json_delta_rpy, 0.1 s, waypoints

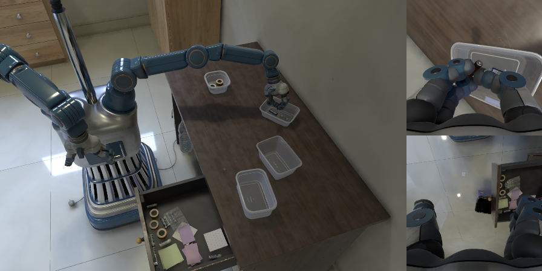R 478 -3 972, 0 0 -100, 17 99 0, 115, tips 0 -72 116, 15 70 117, -15 70 117. L 311 817 823, 45 16 -88, -64 -62 -44, 0, tips 0 11 108, 15 -9 112, -15 -5 110. Camera 1189 175 1825, -62 19 -76, 31 95 -1

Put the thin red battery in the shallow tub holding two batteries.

{"right": {"position": {"x": 0.1, "y": 0.0, "z": -0.2}, "rotation": {"roll": -0.1, "pitch": 0.0, "yaw": 0.8}}, "left": {"position": {"x": 0.3, "y": 0.2, "z": -0.9}, "rotation": {"roll": 0.6, "pitch": 0.3, "yaw": 0.0}, "thumb": {"thumb_x": 1.0, "thumb_y": -4.0, "thumb_z": -3.0}, "index": {"index_x": -3.0, "index_y": 5.0, "index_z": -3.0}, "middle": {"middle_x": 0.0, "middle_y": 1.0, "middle_z": -1.0}}}
